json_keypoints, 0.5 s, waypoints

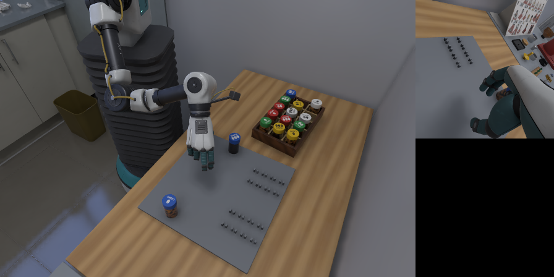R 447 -542 127, 1 1 -100, 25 -97 0, 49, tips 15 15 125, 24 79 126, 6 78 126, -10 40 66, -22 39 59. Base. Camera 557 -1048 757, -14 68 -72, 98 20 0
{"arm": {"points": [446.4, -542.3, 247.2, 438.8, -508.4, 127.3, 455.7, -574.8, 127.1], "thumb": [15.3, 15.0, 124.7], "index": [24.2, 78.7, 125.5], "middle": [6.3, 78.3, 125.9], "ring": [-9.7, 40.0, 65.7], "little": [-21.6, 39.4, 59.2]}, "base": [0.0, 0.0, 0.000]}

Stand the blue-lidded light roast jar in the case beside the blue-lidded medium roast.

{"arm": {"points": [365.0, -681.2, 236.5, 372.5, -647.7, 116.5, 358.9, -714.8, 116.5], "thumb": [15.1, 14.6, 124.9], "middle": [6.3, 79.0, 126.0], "ring": [-9.7, 39.9, 65.7], "little": [-21.5, 39.5, 59.2]}}
